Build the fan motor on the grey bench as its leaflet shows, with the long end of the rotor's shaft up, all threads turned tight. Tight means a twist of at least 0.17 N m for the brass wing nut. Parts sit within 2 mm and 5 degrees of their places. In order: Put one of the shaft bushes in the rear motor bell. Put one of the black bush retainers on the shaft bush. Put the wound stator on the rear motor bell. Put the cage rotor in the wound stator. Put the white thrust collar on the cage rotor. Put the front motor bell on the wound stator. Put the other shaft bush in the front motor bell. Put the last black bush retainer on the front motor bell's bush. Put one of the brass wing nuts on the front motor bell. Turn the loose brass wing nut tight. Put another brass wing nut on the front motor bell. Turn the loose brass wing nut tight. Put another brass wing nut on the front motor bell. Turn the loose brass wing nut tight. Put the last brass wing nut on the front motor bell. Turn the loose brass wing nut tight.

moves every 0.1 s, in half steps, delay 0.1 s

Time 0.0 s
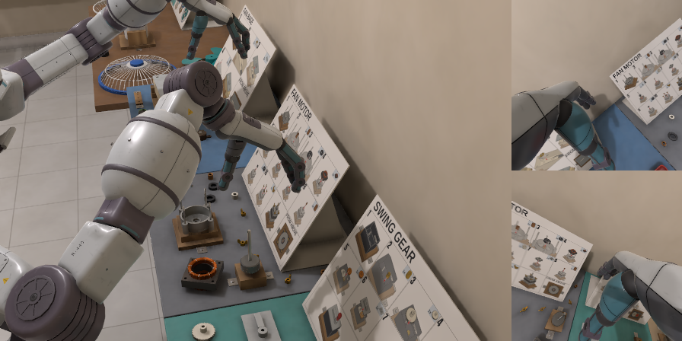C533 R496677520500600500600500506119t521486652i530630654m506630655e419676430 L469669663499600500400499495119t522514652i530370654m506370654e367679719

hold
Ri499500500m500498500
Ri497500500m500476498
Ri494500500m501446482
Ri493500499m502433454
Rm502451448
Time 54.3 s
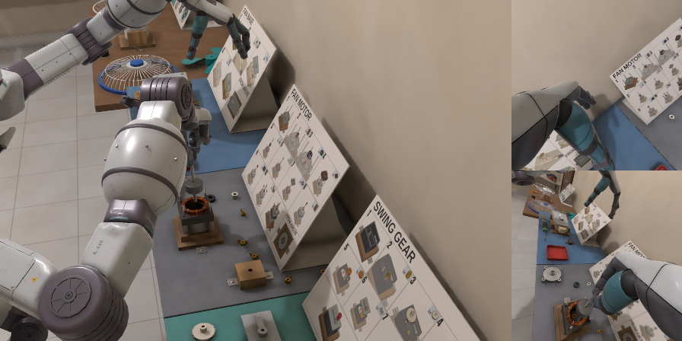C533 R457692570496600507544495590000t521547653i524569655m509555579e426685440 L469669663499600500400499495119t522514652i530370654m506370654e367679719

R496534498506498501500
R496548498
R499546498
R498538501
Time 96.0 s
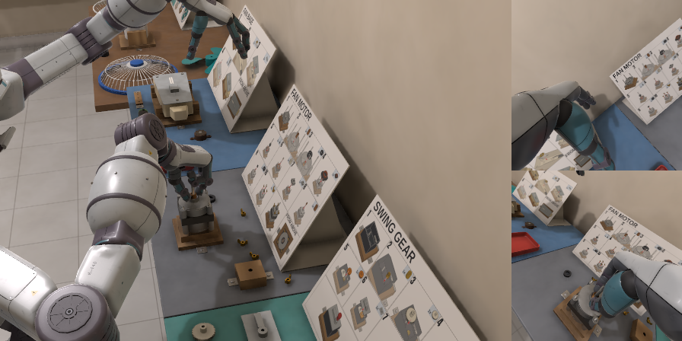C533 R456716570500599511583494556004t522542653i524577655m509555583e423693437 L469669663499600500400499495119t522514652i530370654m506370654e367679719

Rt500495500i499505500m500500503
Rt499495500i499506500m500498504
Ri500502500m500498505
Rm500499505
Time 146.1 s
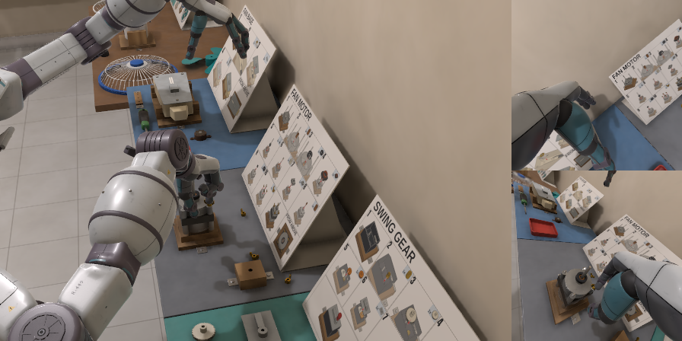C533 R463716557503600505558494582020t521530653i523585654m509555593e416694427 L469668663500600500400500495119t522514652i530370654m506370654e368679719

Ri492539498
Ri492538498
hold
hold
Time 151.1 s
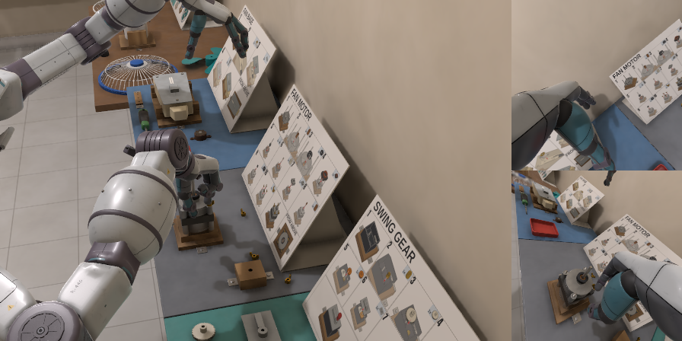C533 R462716558502600505557495582019t521530653i523582654m509555593e416694427 L468668663500600500400500495119t522514652i530370654m506370654e367679719

R517488512
R517480512
R514480512
R506488508i499498499
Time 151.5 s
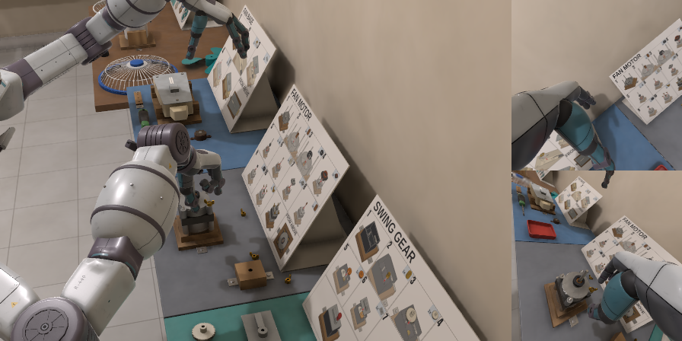C533 R464713559503600504558495581039t521530653i518622653m509555593e418692429 L469669664499600500400499495119t522514652i530370654m506370654e367679719

R500488500i503470502
Ri504467501
Ri503479500
hold
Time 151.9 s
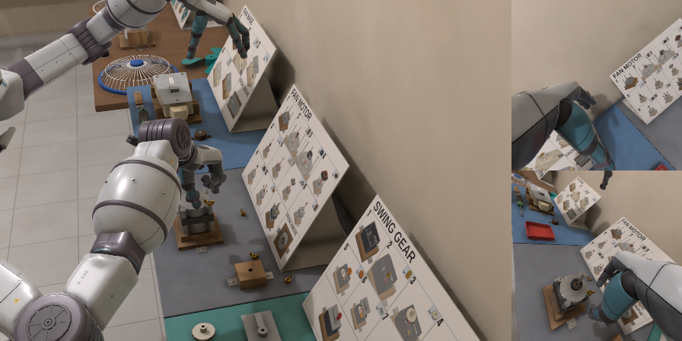C533 R464711559503600504559495581022t521529653i522590655m509555593e418691429 L469669663500600500400500495119t522514652i530370654m506370654e367679719

hold
hold
hold
hold
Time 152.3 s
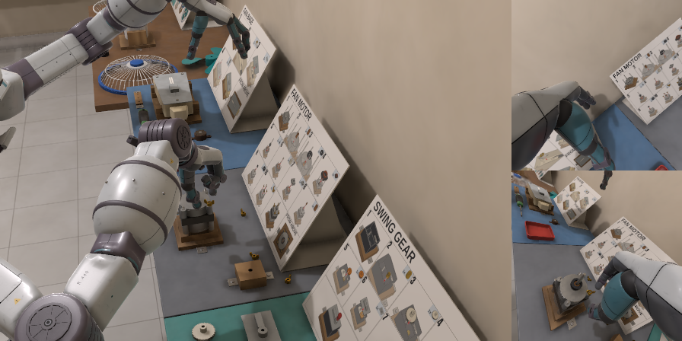C533 R464712559503600504559495581021t521530653i523587655m509555593e418691429 L469669664499600500400499495119t522514652i530370654m506370654e367679719

R489502488
R480506480
R477514477
R481520482
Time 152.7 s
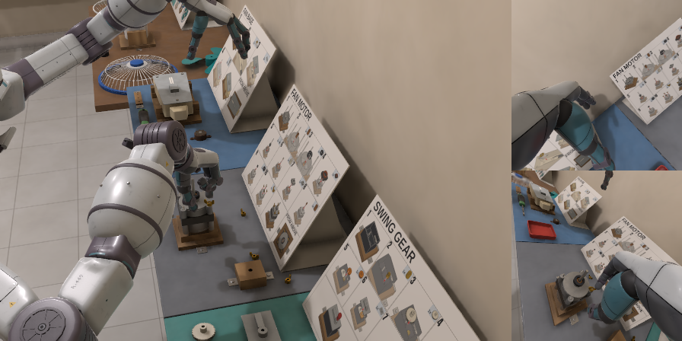C533 R461713556503600504559495581021t521530653i523587655m509555593e415692426 L469669663499600500400499495119t522514652i530370654m506370654e367679719

R490526490e486506485
R496526498e492504493
R497518510
R495508519
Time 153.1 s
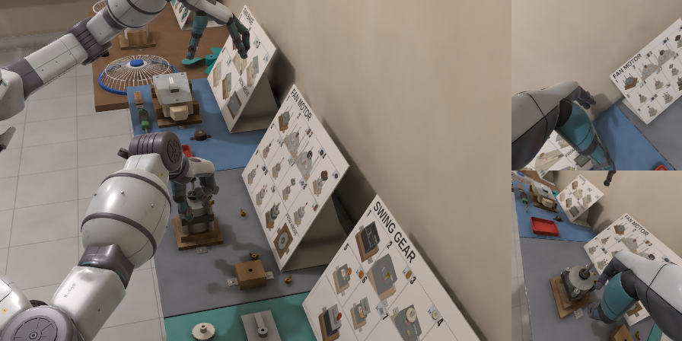C533 R460717555503600504559495581021t521530653i523587655m509555593e413693424 L469669663499600500400499495119t522514652i530370654m506370654e367679719

R493500523
R493500523i500501500
R495502524
R500502523i499507501
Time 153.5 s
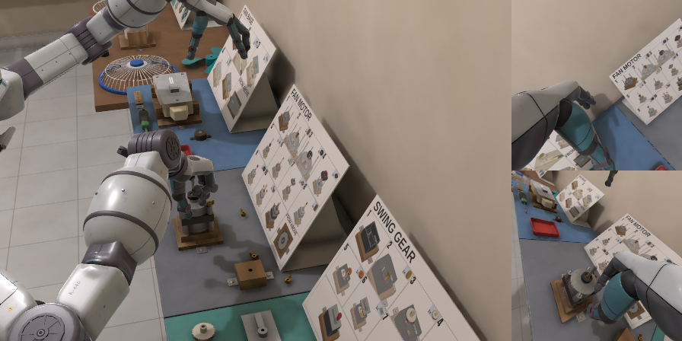C533 R459717559503600504559494580017t521530653i523579653m509555593e416694427 L469669663499600500400499495119t522514652i530370654m506370654e367679719

R506504521i499510501
R509504516i498514502
R513504513i497518503
R514502509i497522504
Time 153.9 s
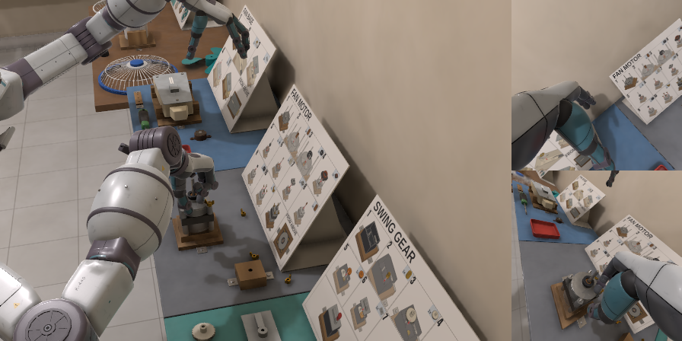C533 R459717561503600504559495581014t521530653i525573651m509555593e417694429 L469669663500600500400500495119t522514652i530370654m506370654e367679719

R519502508i496525504
R522502506i496529505
R526502501i495533505
R528502497i494538505
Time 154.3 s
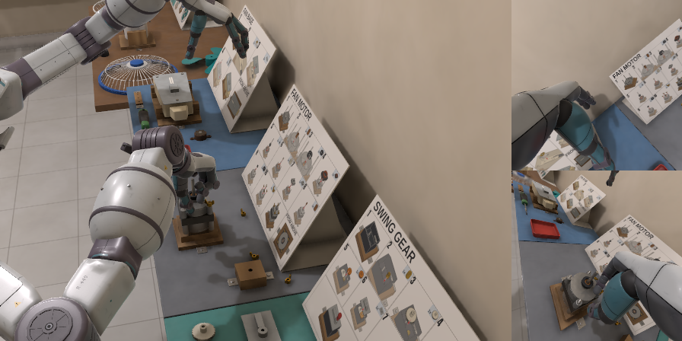C533 R460717561503600504558495581012t521530653i526570651m509555593e418694430 L468668663500600500400500495119t522514652i530370654m506370654e367679719

R530502493i493541504
R532504489i492544503
R533504485i492547502
R532506486i491549501
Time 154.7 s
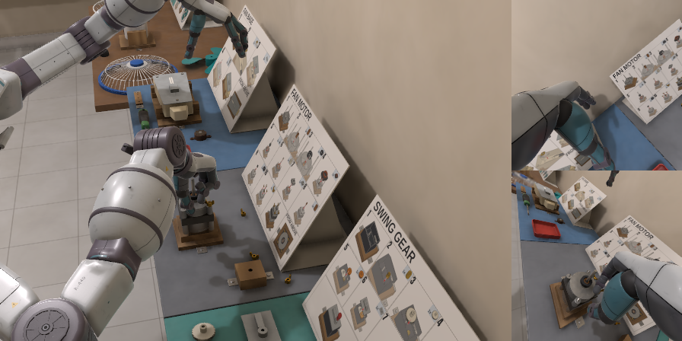C533 R461717559503600504557495582014t521530653i526573652m509555593e416694428 L468668663500600500400500495119t522514652i530370654m506370654e367679719

R525508493i490550500
R515510503i491543498
hold
Ri491542498
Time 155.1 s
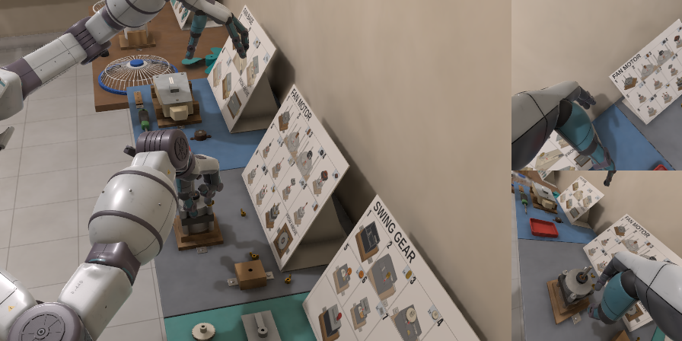C533 R462716558503600505558495582019t521530653i523582654m509555593e416694427 L468668663500600500400500495119t522514652i530370654m506370654e367679719

Ri491542498
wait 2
R517500509
R517488512i491542498
R514480512e511482512
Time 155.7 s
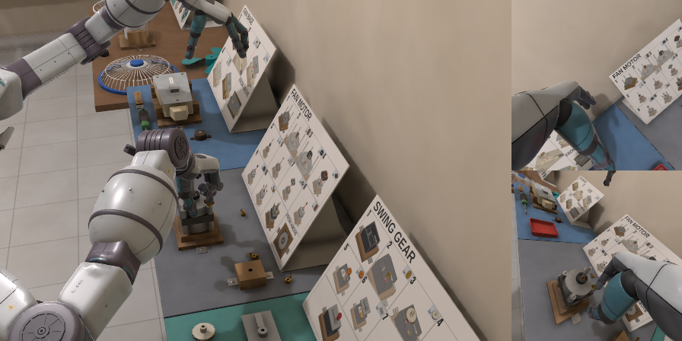C533 R462715558502600504558495582021t521530653i522587655m509555593e416694428 L468668663500600500400500495119t522514652i530370654m506370654e367679719

R513480510
R505486506i500488501
R499490498i503468502
R498494497i504467501
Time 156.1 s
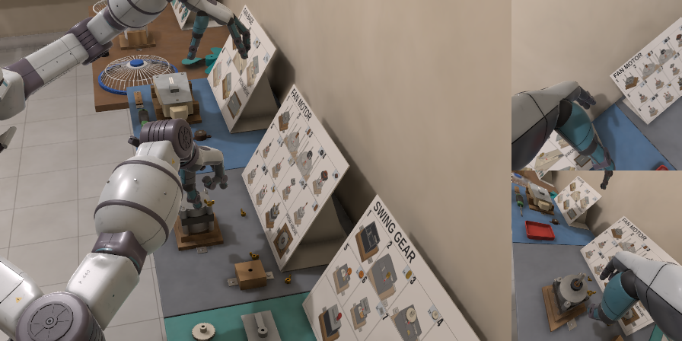C533 R464712560503600504559495581030t521530653i520605656m509555593e418691430 L469669664499600500400499495119t522514652i530370654m506370654e367679719

hold
Ri501492499
Ri500497500
hold
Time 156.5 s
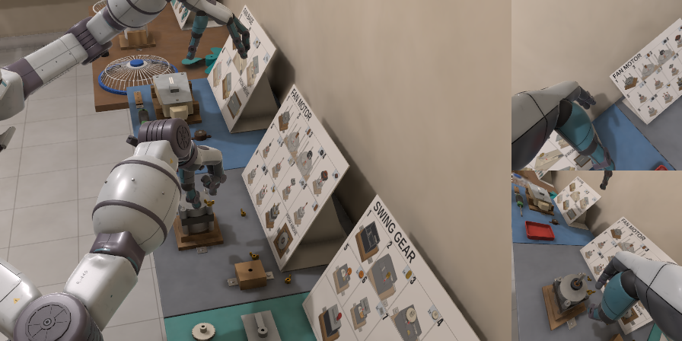C533 R464712559503600504559495581021t521530653i522587655m509555593e418691429 L469669664499600500400499495119t522514652i530370654m506370654e367679719

hold
hold
hold
R506494495500508500500
R512490493500518500500
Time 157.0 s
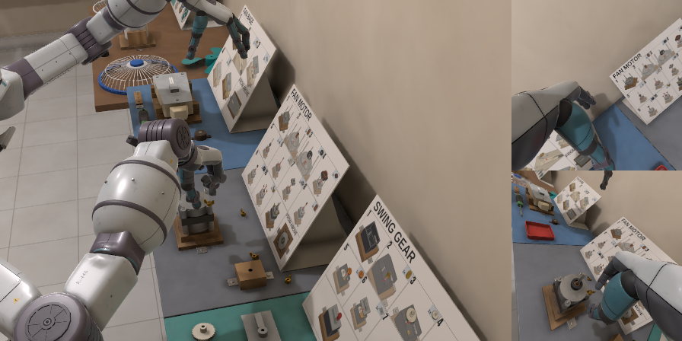C533 R465711559503600504560495580021t521530653i522586655m509555593e418691429 L469669663499600500400499495119t522514652i530370654m506370654e367679719

R519498488500530500500
R520514487500538500500
R523524485500542500500
R526524485500542500500e505500506
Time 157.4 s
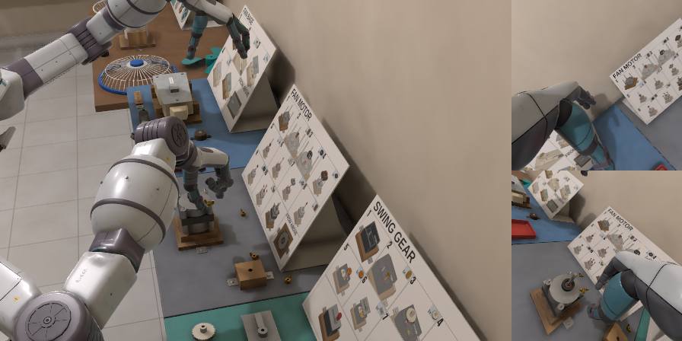C533 R469713556504600504578495563021t521530653i522586655m509555593e418691430 L469669663499600500400499495119t522514652i530370654m506370654e367679719

R526524485499542498500e506500505
R525524486499542498500e510502513
R525526486499542498500e512506516
R526526485499542498500
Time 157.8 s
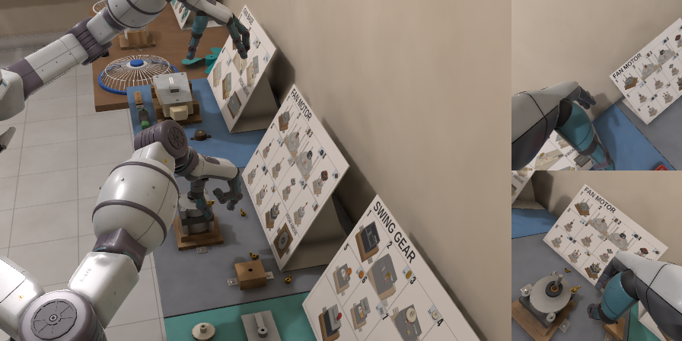C533 R474718553504600503592495538021t521530653i522586655m509555593e420691432 L469669663499600500400499495119t522514652i530370654m506370654e367679719

R526526485499540498500
R526524485497540500500
R525526486497542500500
R525526486497542500500
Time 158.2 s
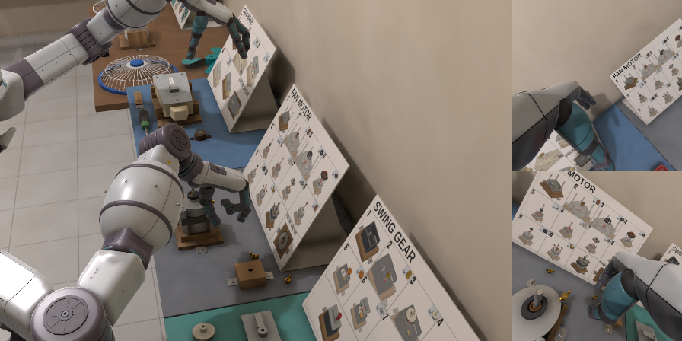C533 R479723550505600501599495510021t521530653i522586655m509555593e423694436 L469669663499600500400499495119t522514652i530370654m506370654e368679719

R526526485499542498500e517506529
R526524485500542500500e517504529
R525524483500542500500
R523526485497542500500
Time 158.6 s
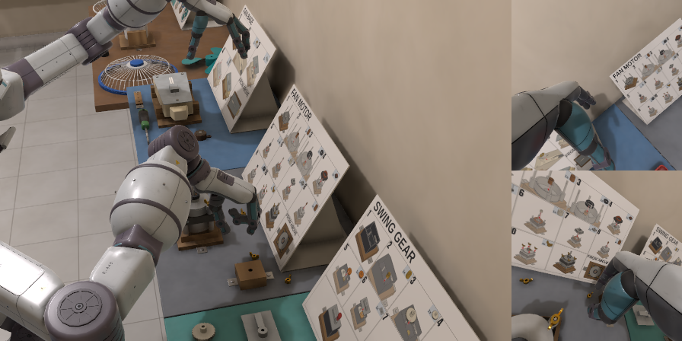C533 R484727547505600500599495484021t521530653i522586655m509555593e425695440 L469669663499600500400499495119t522514652i530370654m506370654e367679719

R526528485497542500500
R526526488497540500500e518508534
R522522489497534500500e516490528
R516514491497526500500e515472519
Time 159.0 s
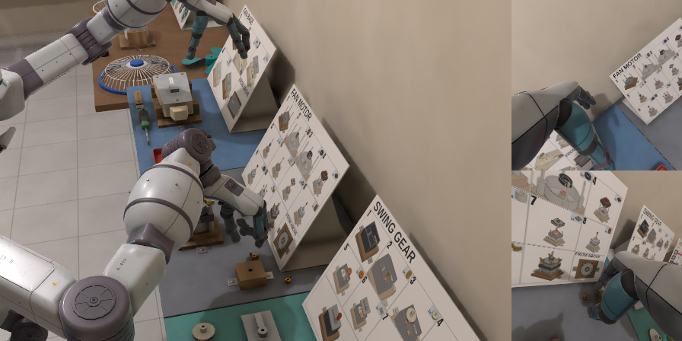C533 R490733544505600498589495455021t521530653i522586655m509555593e429697448 L469669663499600500400499495119t522514652i530370654m506370654e367679719

R510508493500516500500e509468508
R505504496500508500500e505474504
Re503476500
Re503478500
